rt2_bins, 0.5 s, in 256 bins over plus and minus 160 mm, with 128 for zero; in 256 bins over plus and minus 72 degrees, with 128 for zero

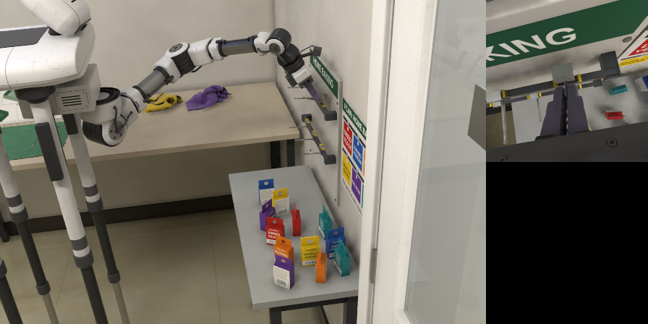R 916 33 440, 52 -1 -86, -2 -100 0, 4. Base. Camera 506 -1520 1093, 9 87 -48, 99 -14 -7

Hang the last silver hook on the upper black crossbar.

0 125 128 119 128 128 129 254 128 128 128
